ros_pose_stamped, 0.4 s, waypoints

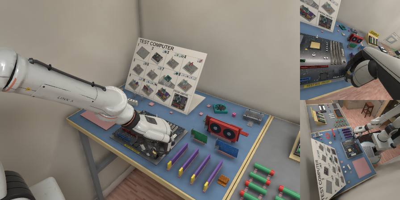R 516 8 49, 0 0 -100, 93 -37 0, 17, tips 22 47 177, 34 85 178, 9 86 178, -14 57 93, -30 56 84. Base. Camera 165 -453 667, 49 67 -56, 79 -61 -4
pose: {position: {x: 0.5159, y: 0.0081, z: 0.0491}, orientation: {x: -0.829, y: -0.560, z: 0.000, w: 0.000}}
gripper: {position: 0.0172}
thumb: {thumb_x: 0.0216, thumb_y: 0.0472, thumb_z: 0.1766}
index: {index_x: 0.0339, index_y: 0.0855, index_z: 0.1776}
middle: {middle_x: 0.0087, middle_y: 0.0858, middle_z: 0.1777}
ring: {ring_x: -0.0137, ring_y: 0.0572, ring_z: 0.0929}
little: {little_x: -0.0304, little_y: 0.0558, little_z: 0.0839}
base: {forward: 0.0000, left: 0.0000, turn_left: 0.000}

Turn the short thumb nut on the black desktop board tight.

pose: {position: {x: 0.5156, y: 0.0085, z: 0.0497}, orientation: {x: -0.838, y: -0.546, z: 0.000, w: 0.000}}
gripper: {position: 0.0081}
thumb: {thumb_x: 0.0217, thumb_y: 0.0499, thumb_z: 0.1767}
index: {index_x: 0.0339, index_y: 0.0815, index_z: 0.1776}
middle: {middle_x: 0.0087, middle_y: 0.0798, middle_z: 0.1778}
ring: {ring_x: -0.0138, ring_y: 0.0570, ring_z: 0.0921}
little: {little_x: -0.0301, little_y: 0.0559, little_z: 0.0840}
base: {forward: 0.0006, left: 0.0001, turn_left: 0.000}
